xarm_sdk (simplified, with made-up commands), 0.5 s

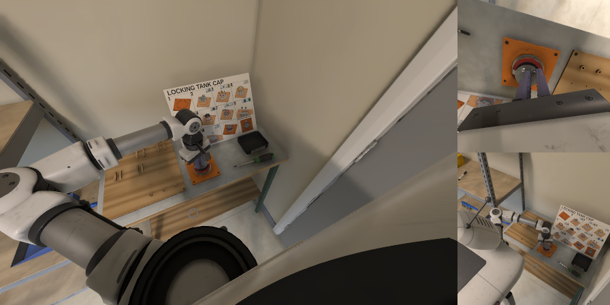R 636 -73 868, 0 0 -100, -45 89 0, 12. Base. Camera 240 -32 1390, 59 -27 -76, -41 -91 0
arm.set_servo_cartesian([635.9, -73.4, 868.0, -179.9, 0.0, -153.1])
arm.set_gripper_position(93)
base.move(0.0, 0.0, 0.0)

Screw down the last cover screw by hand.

arm.set_servo_cartesian([635.9, -73.5, 868.0, -179.9, 0.1, -90.6])
